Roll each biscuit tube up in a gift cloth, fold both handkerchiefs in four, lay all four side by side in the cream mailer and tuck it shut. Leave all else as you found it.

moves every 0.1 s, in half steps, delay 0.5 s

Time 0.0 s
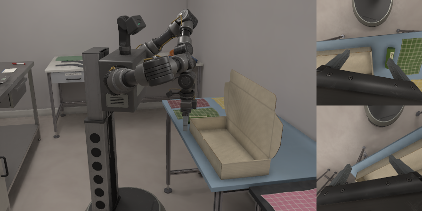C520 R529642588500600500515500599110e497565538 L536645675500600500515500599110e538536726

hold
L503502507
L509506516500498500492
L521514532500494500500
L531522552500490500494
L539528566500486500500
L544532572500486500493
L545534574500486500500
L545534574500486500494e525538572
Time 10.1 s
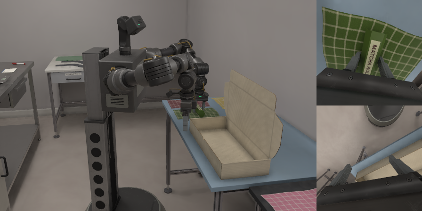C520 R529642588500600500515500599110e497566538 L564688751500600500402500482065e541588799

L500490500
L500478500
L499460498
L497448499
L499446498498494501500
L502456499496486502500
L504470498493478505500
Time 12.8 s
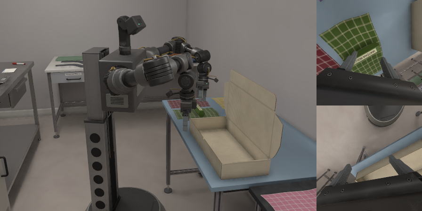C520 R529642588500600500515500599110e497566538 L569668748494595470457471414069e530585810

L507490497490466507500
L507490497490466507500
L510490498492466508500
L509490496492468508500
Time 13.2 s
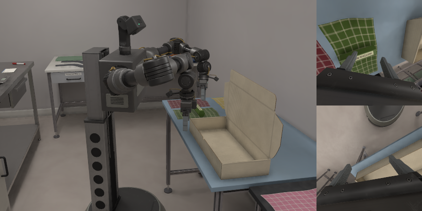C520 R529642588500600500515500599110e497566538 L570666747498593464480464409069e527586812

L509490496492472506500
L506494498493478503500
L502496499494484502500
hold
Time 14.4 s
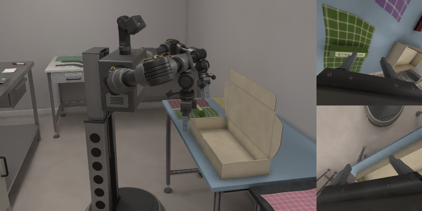C520 R529642588500600500515500599110e497565538 L574662746508588454523453415069e521589817

B551500501
L506504499501500502500 B556500501
B557500500
B553500500
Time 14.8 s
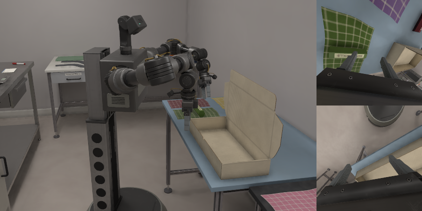C520 R532642588501600500515500599110e500565537 L577661746509588453523453415069e524589817

B545500501
B534500501
B519500500
hold
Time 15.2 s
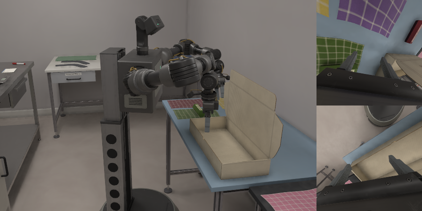C520 R556642585500600500515500599110e521565534 L601662742508588454523453415069e545589814

hold
hold
hold
hold
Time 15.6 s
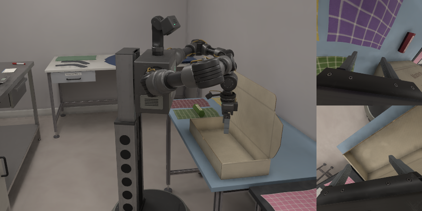C520 R574643582499600500515500599110e540565531 L619663740507588454524454415069e564589811

hold
hold
hold
hold
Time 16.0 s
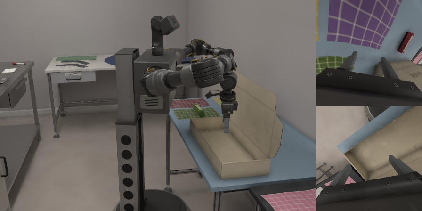C520 R573642582500600500515500599110e542565531 L618662740508588454523453415069e566589811

L500500500
hold
L504500494
L512500482
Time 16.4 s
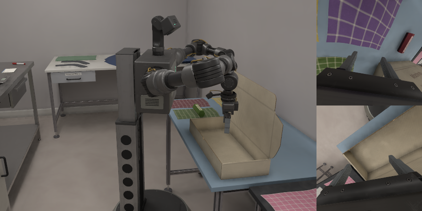C520 R573642582500600500515500599110e542565531 L618662740508588454523453415069e566589811

L523500464
L537500440
L548500425
L551500417
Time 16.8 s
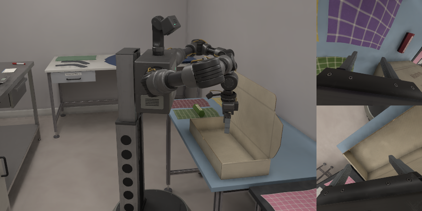C520 R573642582500600500515500599110e542565531 L618662740508588454523453415069e566589811

L554498413
L551500412
L546504410e559496424
L538510407e555498420
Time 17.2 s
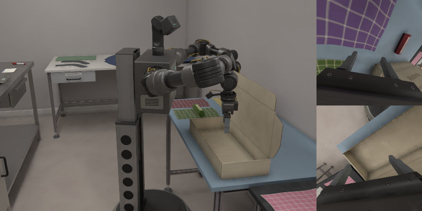C520 R573642582500600500515500599110e542565531 L625662729508588454523453415069e575588803

L531516406
L526520404
L524522405499500498497
L521524404
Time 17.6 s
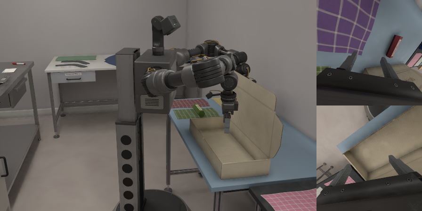C520 R573642582500600500515500599110e542565531 L634662713507588454523453415069e585588792

L520522404
L519522407
L517520419
L511514441
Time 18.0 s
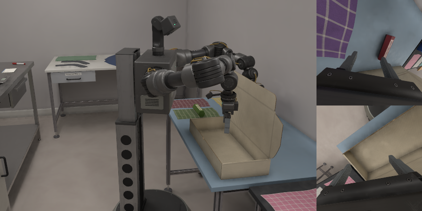C520 R573642582500600500515500599110e542565531 L641666691507588454523453415069e598589771

L508508464
L504502485
hold
hold
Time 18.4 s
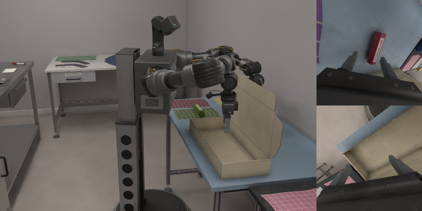C520 R573642582500600500515500599110e542565531 L644670675507588454523453415066e603592758

hold
L501514493500500500496
L503528486
L503542477e507522471
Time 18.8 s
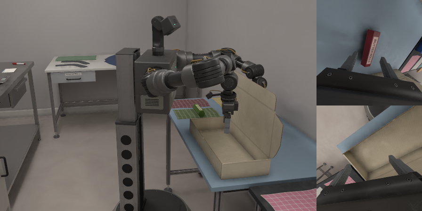C520 R573642582500600500515500599110e542565531 L646672668508588454523453415066e605594749

L504548474500500500496e505526467
L504546474e504528468
L502540480500500500497e501524473
L503528486
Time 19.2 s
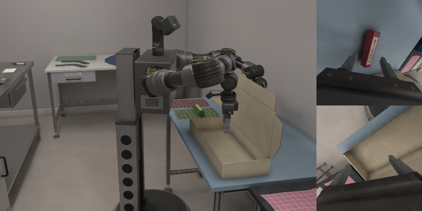C520 R573642582500600500515500599110e542565531 L646673667508588454523453415062e605595749

L500520491
L502510495
hold
hold
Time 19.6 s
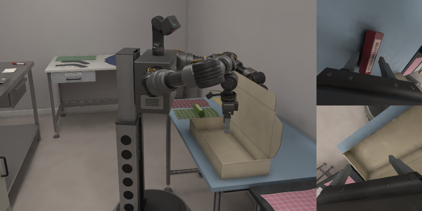C520 R573642582500600500515500599110e542565531 L647683662508588454523453415055e605600742

hold
L499502498500500500496
hold
hold
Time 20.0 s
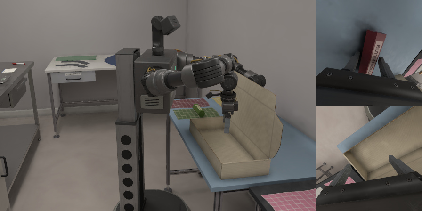C520 R573642582500600500515500599110e542565531 L647686661508588454523453415055e605603739

L499502498498500501496
hold
L500500500500500500496
hold
L500498500499500498496
hold
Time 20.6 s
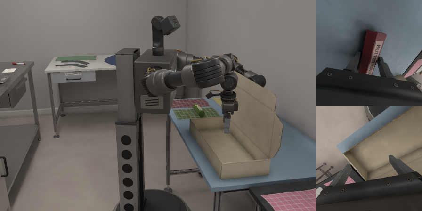C520 R573642582500600500515500599110e542565531 L647686661508589454523454414046e605603739

hold
L500500500500500500506
hold
hold
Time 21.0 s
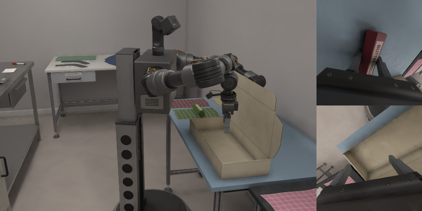C520 R573642582500600500515500599110e542565531 L647686660508589454523454415042e605603739

L499488507
L496476517
L495460535500496500500
L488456553501494502500
L483464573500488500500
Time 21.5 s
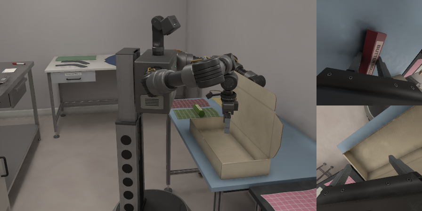C520 R573642582500600500515500599110e542565531 L647686660508588454523453415042e605603739

L480478585498484501500
L477490593498480501500
L478494595501478502500
L477496593501478502500
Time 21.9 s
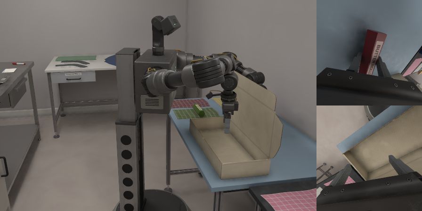C520 R573642582500600500515500599110e542565531 L646680667509588454525453415042e605599747

Re499500498 L477494593500478500500e461492587
L477496593500478500500
L475496589500478500500
L478498584500474500500
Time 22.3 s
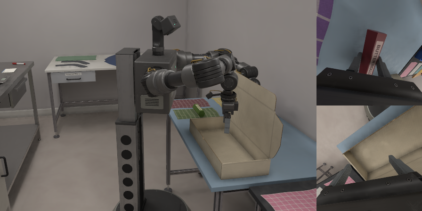C520 R573642582500600500515500599110e542565531 L642677685515588455536453419042e600597766

L478498575500470500500
L478498566500468500500
L478498560500468500500
L477500558500466500500
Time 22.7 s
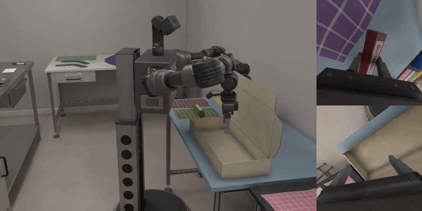C520 R573642582500600500515500599110e542565531 L638676701521588458547453425042e594597779

L477500558501466502500e469494535
L477500558501466502500e470492532
L477500558500466500500e466494532
L478500555500468500500
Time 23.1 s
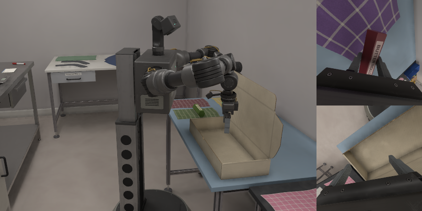C520 R573642582500600500515500599110e542565531 L633676716529588463561453437042e585597792

L479498553500470500500
L483500542500476500500
L490500528500484500500
L495500513501492502500
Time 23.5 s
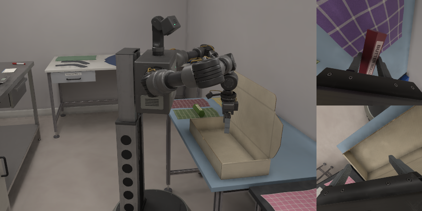C520 R573642582500600500515500599110e542566531 L629676728537588471575453453042e579596800

hold
hold
hold
R500492500e500492500 L500492500e500492500
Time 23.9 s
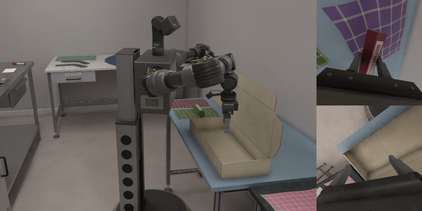C520 R573642582500600500515500599110e542566531 L625676738542588479583453469042e572596806

R500478500e500478500 L500478500e500478500
R500464500e500464500 L500462500e500464500
R498452501e498454501 L498450501e498456501
R498446501e498452501 L498446501e498454501
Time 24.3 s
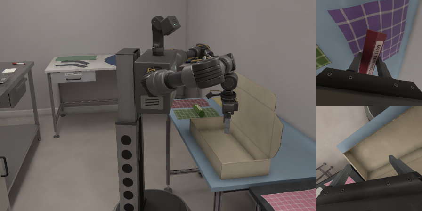C520 R573642582500600500515500599110e542566531 L625676738542589480584454470042e572596806

R500450500e498454501 L500452500e500454500
R500460500e500460500 L500460500e502458499
R500462500e500462500 L499460498e500462500
R499462498e500462500 L499460498e500462500
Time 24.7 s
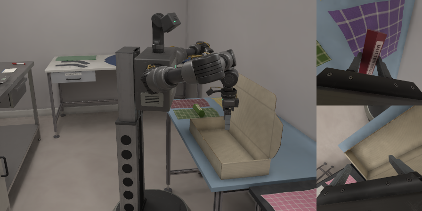C520 R573636582500600500515500599110e542559531 L625669738542588480583454470042e572590807

R499460498e500460500 L500460500e500460500
R498460501e502460499 L500460500e500458500
R500456500e500456500 L500456500e500456500
R500458500e500456500 L500458500e500458500
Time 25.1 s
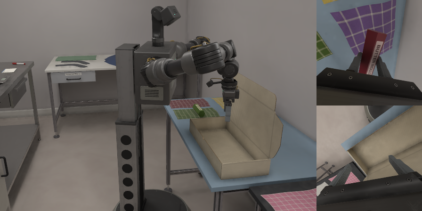C520 R573626582500600500515500599110e542551531 L625660738542588480583454470042e572581807

R500460500e500458500 L498458501e500458500
R500466500e502462499 L498464501e500462500
R500474500e504470498 L500474500e500468500
hold
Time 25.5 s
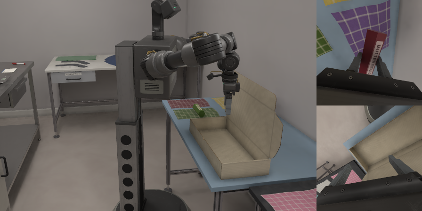C520 R573619582500600500515500599110e542544531 L625653738542589480583454470042e572575806

hold
hold
hold
hold
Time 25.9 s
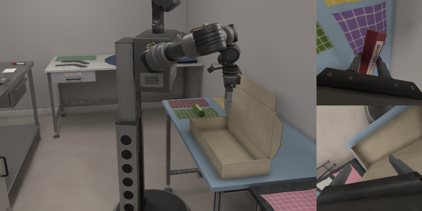C520 R573611582500600500515500599110e542534531 L625645738542589480584454470042e572565806

hold
B494500500
B482500500
B467500500
